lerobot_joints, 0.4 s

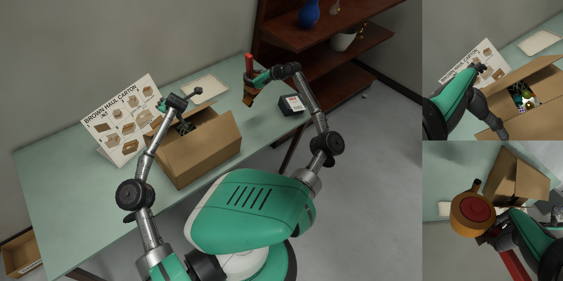R joints 86 80 -47 77 106 -72 -158, 596 -518 362, 98 -5 -18, -10 63 -77, 11, tips 15 34 124, 21 58 124, 2 62 126, -12 53 121, -27 56 109. L joints 106 -4 -68 60 55 -88 61, 610 -125 310, 1 -14 -99, -100 -1 -1, 96, tips 14 36 107, 21 -130 107, 4 -130 108, -13 -131 104, -30 -124 84. Torso joints 215. Base. Camera -59 182 1104, 48 -35 -80, -59 -81 1
{"right_j1.pos": 85.8, "right_j2.pos": 79.9, "right_j3.pos": -47.0, "right_j4.pos": 77.3, "right_j5.pos": 106.0, "right_j6.pos": -71.6, "right_j7.pos": -158.0, "right_grip.pos": 11, "right_thumb_x.pos": 15.5, "right_thumb_y.pos": 34.0, "right_thumb_z.pos": 123.7, "right_index_x.pos": 21.0, "right_index_y.pos": 57.8, "right_index_z.pos": 124.5, "right_middle_x.pos": 2.1, "right_middle_y.pos": 62.2, "right_middle_z.pos": 125.9, "right_ring_x.pos": -12.2, "right_ring_y.pos": 53.2, "right_ring_z.pos": 121.4, "right_little_x.pos": -27.2, "right_little_y.pos": 56.1, "right_little_z.pos": 109.4, "left_j1.pos": 106.2, "left_j2.pos": -3.7, "left_j3.pos": -67.6, "left_j4.pos": 59.6, "left_j5.pos": 55.2, "left_j6.pos": -87.8, "left_j7.pos": 61.5, "left_grip.pos": 100, "left_thumb_x.pos": 14.3, "left_thumb_y.pos": 36.0, "left_thumb_z.pos": 106.6, "left_index_x.pos": 21.4, "left_index_y.pos": -130.1, "left_index_z.pos": 106.9, "left_middle_x.pos": 4.1, "left_middle_y.pos": -130.2, "left_middle_z.pos": 107.8, "left_ring_x.pos": -12.6, "left_ring_y.pos": -130.5, "left_ring_z.pos": 104.1, "left_little_x.pos": -30.4, "left_little_y.pos": -124.2, "left_little_z.pos": 84.4, "t1.pos": 215.4, "forward.pos": 0.0, "left.pos": 0.0, "turn_left.pos": 0.0}

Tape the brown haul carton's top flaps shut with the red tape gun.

{"right_j1.pos": 85.8, "right_j2.pos": 79.9, "right_j3.pos": -47.0, "right_j4.pos": 77.1, "right_j5.pos": 106.1, "right_j6.pos": -71.8, "right_j7.pos": -158.2, "right_grip.pos": 0, "right_thumb_x.pos": 11.1, "right_thumb_y.pos": 63.9, "right_thumb_z.pos": 109.9, "right_index_x.pos": 20.6, "right_index_y.pos": 46.1, "right_index_z.pos": 119.5, "right_middle_x.pos": 5.3, "right_middle_y.pos": 37.3, "right_middle_z.pos": 112.1, "right_ring_x.pos": -12.7, "right_ring_y.pos": 51.5, "right_ring_z.pos": 121.3, "right_little_x.pos": -27.1, "right_little_y.pos": 56.0, "right_little_z.pos": 109.4, "left_j1.pos": 106.3, "left_j2.pos": -3.9, "left_j3.pos": -67.7, "left_j4.pos": 59.4, "left_j5.pos": 55.2, "left_j6.pos": -87.8, "left_j7.pos": 61.5, "left_grip.pos": 100, "left_thumb_x.pos": 14.5, "left_thumb_y.pos": 36.1, "left_thumb_z.pos": 106.6, "left_index_x.pos": 21.3, "left_index_y.pos": -130.3, "left_index_z.pos": 107.0, "left_middle_x.pos": 4.0, "left_middle_y.pos": -129.7, "left_middle_z.pos": 108.6, "left_ring_x.pos": -12.5, "left_ring_y.pos": -130.7, "left_ring_z.pos": 104.5, "left_little_x.pos": -30.4, "left_little_y.pos": -124.7, "left_little_z.pos": 83.4, "t1.pos": 215.5, "forward.pos": -5.2, "left.pos": 53.6, "turn_left.pos": 0.1}
